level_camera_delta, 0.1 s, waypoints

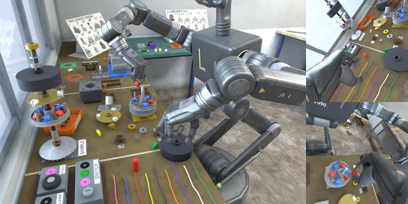R -58 379 834, 0 100 0, 91 0 -41, 5, tips 15 33 124, 16 60 125, 7 45 63, -10 42 56, -22 42 51. L 74 379 468, 0 100 0, 97 0 -24, 34, tips 15 -22 125, 24 -71 126, 6 -71 125, -10 -41 66, -21 -39 60. Base. Camera 555, 1 50 87, 100 -1 0

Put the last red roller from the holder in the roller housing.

R498558494499530500495t502511497i502489496m500500500r500500500l500500500 L500501501500499500499t500500500i500501500m500500500r500500499l500500500 B501500500
